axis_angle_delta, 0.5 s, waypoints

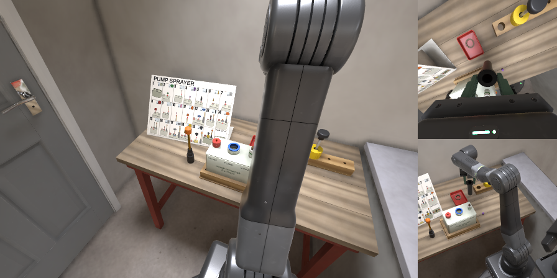R 563 44 250, 0 0 -100, -34 -94 0, 44. Base. Camera -91 34 676, 69 30 -66, 40 -92 0

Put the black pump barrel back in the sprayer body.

position: -7.7 8.7 4.0; rotation: -0.01 0.02 1.00 16.6; gripper: 3.4
base: 0.0 0.0 0.0
